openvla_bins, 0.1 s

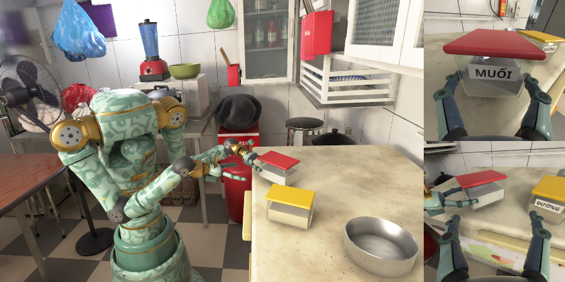R 84 95 793, 97 11 22, 17 34 -92, 83, tips 0 -50 96, 0 49 97. L 191 84 885, 67 37 -65, -74 29 -60, 74, tips 0 42 98, 0 -43 96. Camera 461, -8 -93 -36

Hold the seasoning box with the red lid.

134 130 133 128 128 128 255 128 128 128 128 128 128 125 132 125 130 132 129 180 128 128 128 128 128 128
